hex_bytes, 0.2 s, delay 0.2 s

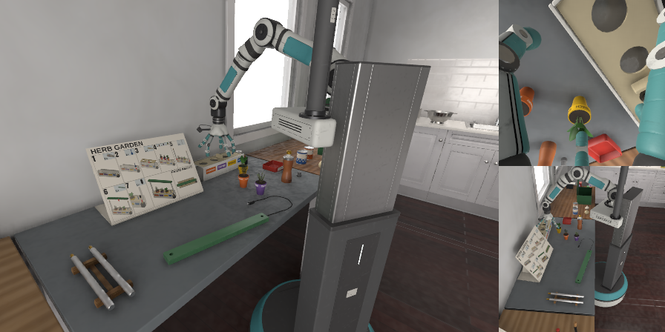R -151 392 1276, 0 100 1, 62 -1 78, 142, tips 0 -76 147, 109 -35 133, 47 65 147, -47 65 147, -110 -36 132. Base. Camera 547, 1 35 94, 100 -4 0

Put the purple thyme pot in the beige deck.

5AD7E27CB8017FA7B44418008327FF8008008007CF7B77FF8327B67FF800800800800800800
